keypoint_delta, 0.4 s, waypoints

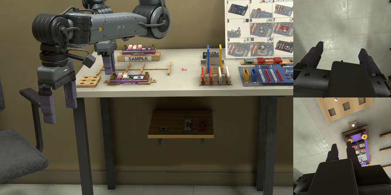R -167 552 1803, 6 100 -1, 25 0 97, 25. L -236 447 1134, 0 100 0, 37 0 93, 94. Base. Camera 616, -2 35 94, 100 5 0

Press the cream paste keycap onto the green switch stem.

R364508469443498530474498515 L500500500 B500500500
